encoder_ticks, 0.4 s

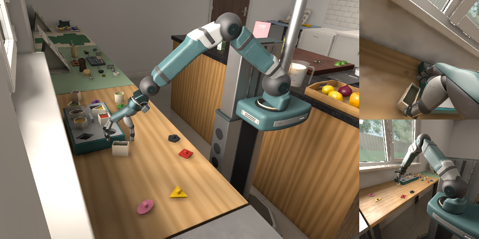R joints 104 43 91 9 16, -74 -649 75, 15 -7 -99, -44 -90 0, 74, tips 15 2 124, 24 91 126, 7 91 125. Torso joints 635. Base. Camera 779 -871 643, -76 43 -48, 47 88 5
3228,2532,3080,2147,2228,74,15,2,124,24,91,126,7,91,125,635,0,0,2048

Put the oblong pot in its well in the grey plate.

3229,2537,3081,2142,2227,74,15,2,124,24,92,126,7,91,126,635,0,0,2048
